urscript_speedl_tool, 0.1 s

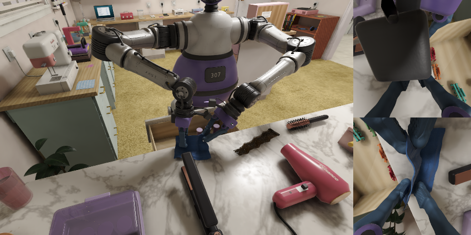R 12 486 475, -3 98 -17, -24 -18 -95, 9. L 95 470 482, -67 71 -24, -34 0 94, 1. Camera 694, -2 61 79, 100 3 0

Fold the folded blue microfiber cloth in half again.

speedl(in_tool([-0.060, -0.020, 0.012, -0.15, -0.11, 0.53]), a=5) # right
rq_move(230) # right
speedl(in_tool([0.000, 0.000, 0.000, 0.00, 0.00, 0.00]), a=5) # left
rq_move(248) # left
